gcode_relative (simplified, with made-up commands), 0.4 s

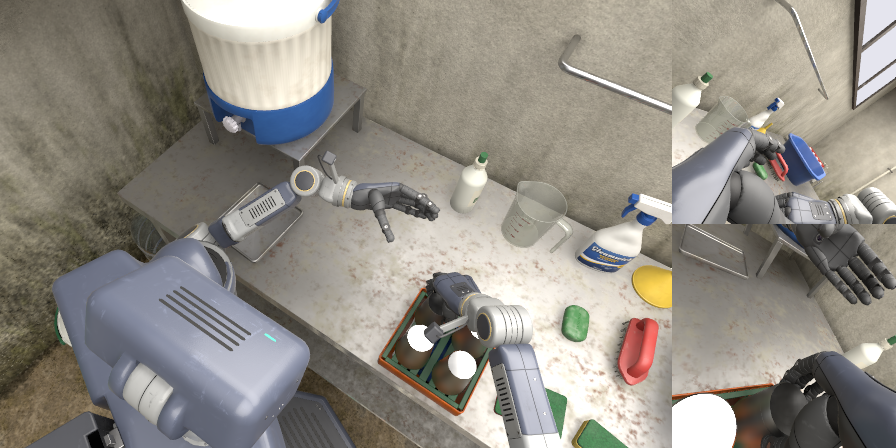R 485 8 129, 2 2 -100, 31 95 2, 53, tips 15 14 124, 21 82 126, 4 81 126, -13 74 122, -27 77 109. L 491 146 275, -1 -100 0, -100 1 -1, 96, tips 15 9 124, 21 -102 125, 4 -103 125, -12 -102 121, -28 -102 104. Base. Camera 107 -138 1009, 30 42 -85, 83 -56 1

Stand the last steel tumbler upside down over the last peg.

T1 G91 G1 X0.0 Y0.0 Z0.0 A0.0 B0.0 C0.0 S59.8
T1 M100 (thumb) -1.6 -28.5 4.0
T1 M100 (index) 1.0 18.1 0.8
T1 M100 (middle) -1.3 13.9 1.9
T1 M100 (ring) 0.0 4.6 0.0
T1 M100 (little) -0.4 3.9 0.0
